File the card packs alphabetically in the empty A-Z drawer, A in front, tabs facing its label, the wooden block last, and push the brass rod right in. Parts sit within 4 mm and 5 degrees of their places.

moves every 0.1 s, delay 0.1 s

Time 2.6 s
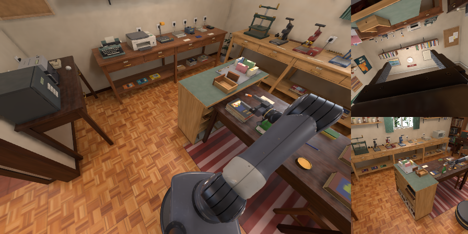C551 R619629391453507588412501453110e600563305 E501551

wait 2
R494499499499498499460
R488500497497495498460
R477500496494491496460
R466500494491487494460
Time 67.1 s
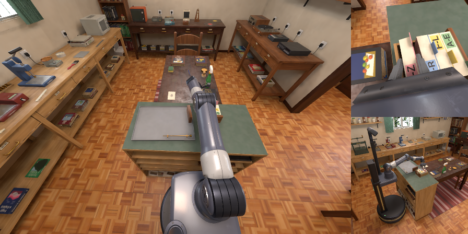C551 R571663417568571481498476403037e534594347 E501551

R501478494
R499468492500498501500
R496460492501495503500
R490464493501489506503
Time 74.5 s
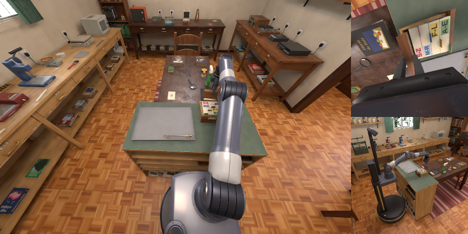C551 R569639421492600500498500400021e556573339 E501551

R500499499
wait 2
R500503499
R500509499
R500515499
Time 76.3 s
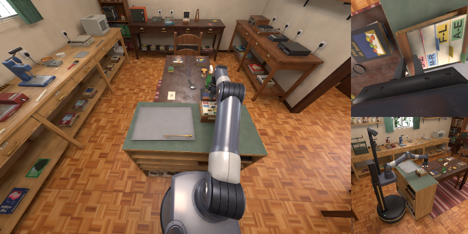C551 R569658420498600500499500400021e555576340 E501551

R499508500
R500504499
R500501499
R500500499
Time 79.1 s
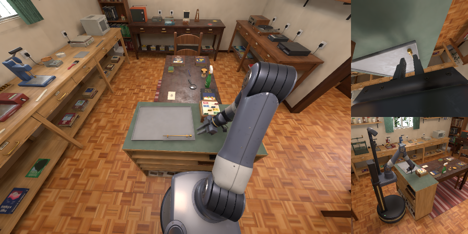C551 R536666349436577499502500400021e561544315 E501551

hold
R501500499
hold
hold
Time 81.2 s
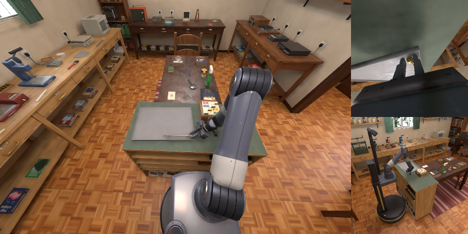C551 R526678349436576499502500400021e557552324 E501551

R500499500500500500487
hold
hold
hold
hold
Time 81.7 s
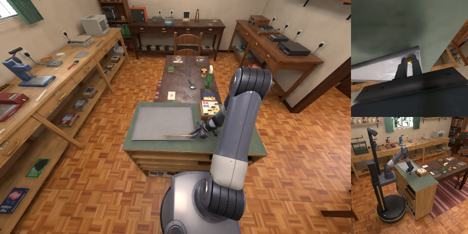C551 R526678349436577499502500400014e557552324 E501551

hold
R500492499
R501483499500501500500
R506472496500507500500
R511465492500515500500
R516472487500522500500
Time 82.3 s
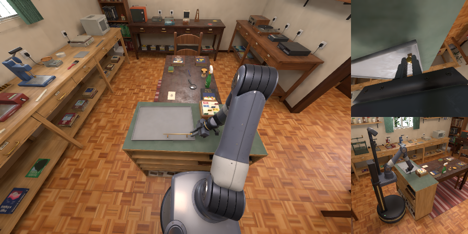C551 R528669348436577504494500400014e557542314 E501551

R521485484500526501500
R523494483500528501500
R524498482500528500500
R524500482500528499500
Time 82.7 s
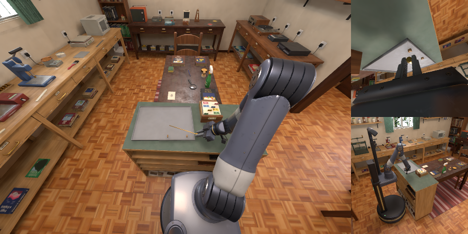C551 R537662342442576529455500411014e562536303 E501551

R525500482500528500500
R525502481499528500500
R526504481499528500500
R526506480500528500500
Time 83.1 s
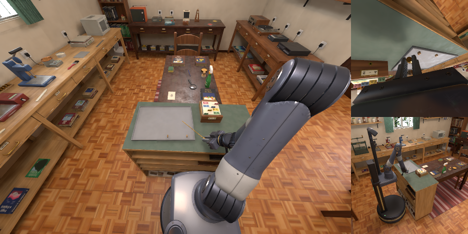C551 R548663334460577550422499438014e567534296 E501551

R527508480500527500500
R527512482500527500500
R526516485500527500500
R522521493500524499500
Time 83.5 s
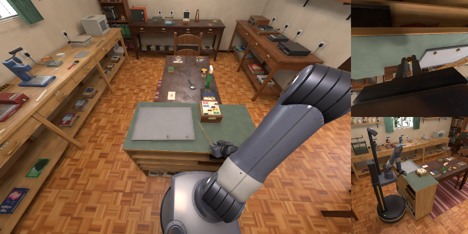C551 R560667326483577562403499475014e579540298 E501551

R518524501500520499500
R510520506500512499500
R504513507500505499500
R501506505500502500500
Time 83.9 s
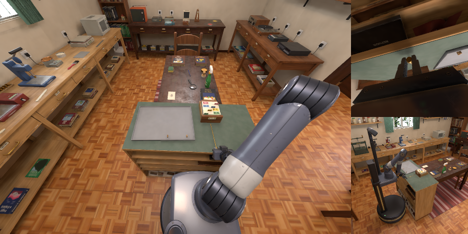C551 R566676326500577564400500500014e584552310 E501551

hold
hold
R499500503
R499500506501500500500
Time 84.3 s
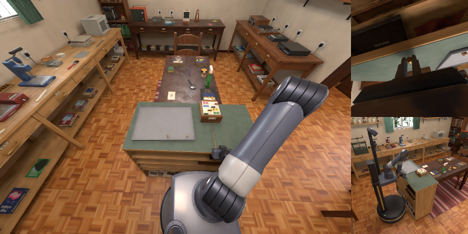C551 R566677327500577564400500501014e583552311 E501551

R500499508
R500499509
R500500509
R501500508
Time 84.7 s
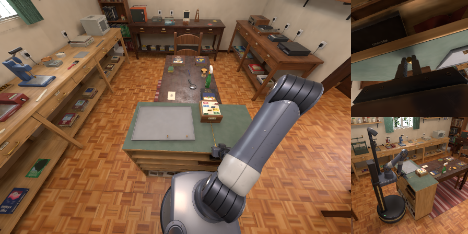C551 R566677331500577564400500501014e580551313 E501551

R500499508
R500499508
R500499509
R500500509
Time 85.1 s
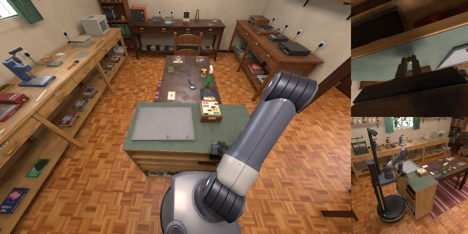C551 R567677334501577564400500501014e577550314 E501551

R500500509
R500499509
R500499506
hold
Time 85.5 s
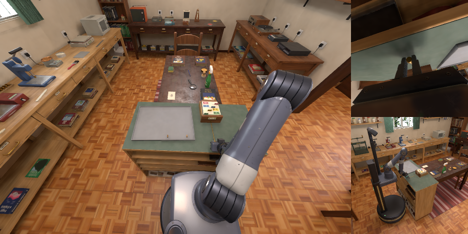C551 R567677338501577564400500501014e574549314 E501551

hold
hold
R500500505
R500500513
R501499521
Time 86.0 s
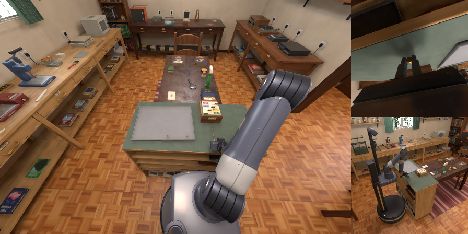C551 R567678341501577564400500501014e573549315 E501551

R501499526
R501499530
R500499532
R501499533
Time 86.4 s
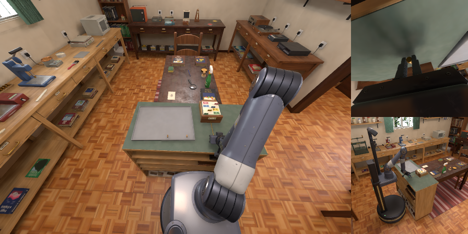C551 R567678353500577564400500501014e566548317 E501551

R501500533
R501500531
R501499530
R501498526
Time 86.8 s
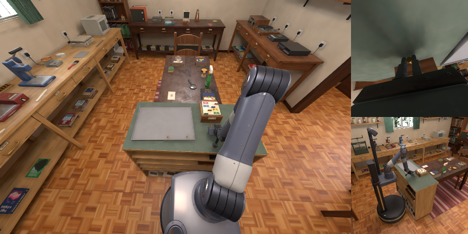C551 R567678367501577564400500501014e563549320 E501551

R500499522
R500499516
R501499512
R501499508
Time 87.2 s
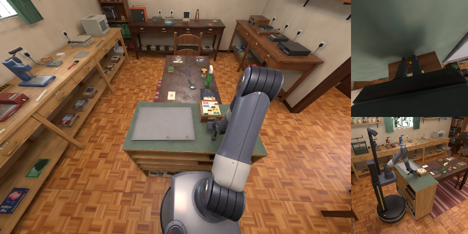C551 R568678376501577564400500501014e561550321 E501551

R500499505
hold
hold
R500499501
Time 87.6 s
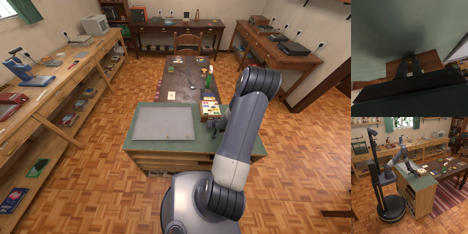C551 R568678378501577564400500501014e561550322 E501551

hold
R500500502
R500500503
hold
hold
hold
R500500500500500500500
hold
hold
hold
R500499499
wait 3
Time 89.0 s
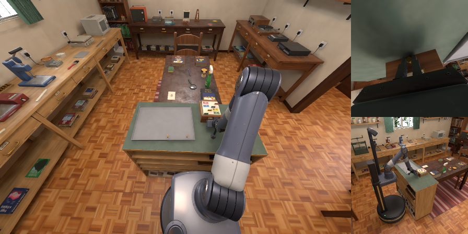C551 R567678378501577564400500501014e560550322 E501551

R500500499500500500519
hold
hold
hold
hold
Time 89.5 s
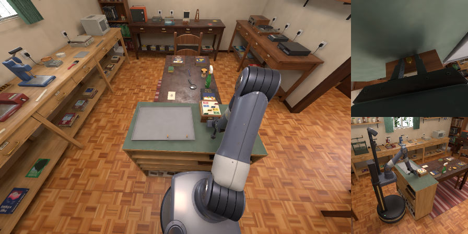C551 R567678378501577564400500501033e560550322 E501551

hold
R500499499
R501495497
R501490493
R500482486
R500474479
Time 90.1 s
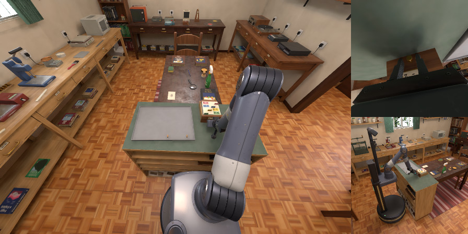C551 R568675376501577564400500501033e560546318 E501551

R500468475
R499464474
R499462475
R500465478
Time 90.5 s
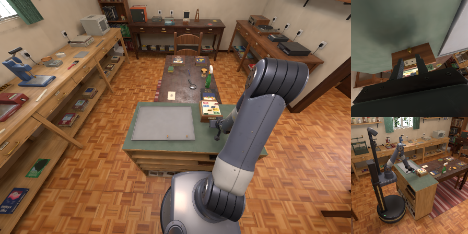C551 R567660366501577564400500501033e556533301 E501551

R500474484
R500485491
R500493496500500500500
hold
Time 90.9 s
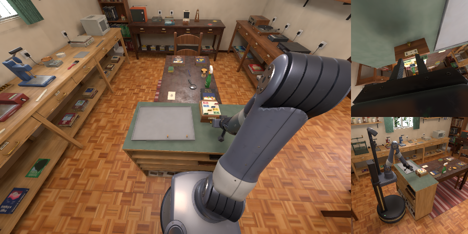C551 R567651360501577564400500501033e553528290 E501551

hold
hold
hold
R500500500
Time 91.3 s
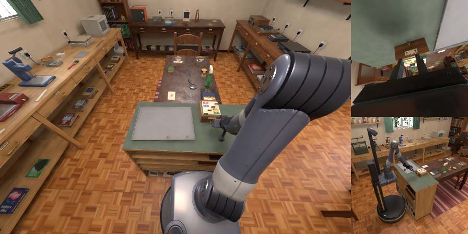C551 R567650360501577564400500501033e553528290 E501551

hold
hold
hold
hold
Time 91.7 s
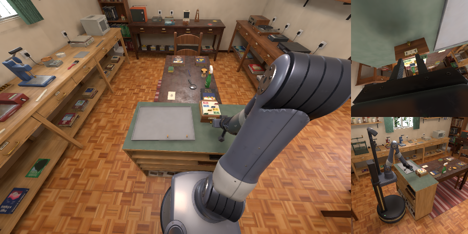C551 R567650360501577564400500501033e553528290 E501551

done
